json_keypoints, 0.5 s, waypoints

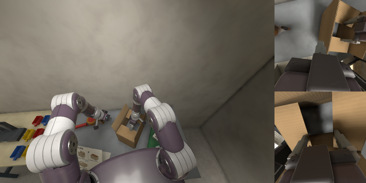R 429 -96 188, -2 15 -99, 77 -63 -11, 94. L 480 92 290, 15 -39 -91, -62 -75 23, 0. Base. Camera 22 -19 1068, 66 -18 -73, -26 -97 0
{"right": {"points": [431.0, -113.3, 306.4, 385.2, -59.8, 193.8, 472.6, -131.6, 181.6]}, "left": {"points": [462.3, 139.3, 399.2, 473.7, 84.7, 292.5, 486.0, 99.8, 288.0]}, "base": [0.0, 0.0, 0.000]}

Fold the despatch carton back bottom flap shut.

{"right": {"points": [430.7, -114.2, 305.6, 385.3, -60.3, 193.1, 472.5, -132.2, 180.8]}, "left": {"points": [423.9, 95.1, 372.9, 436.6, 40.5, 266.3, 448.9, 55.7, 261.9]}, "base": [0.0, 0.1, 0.000]}
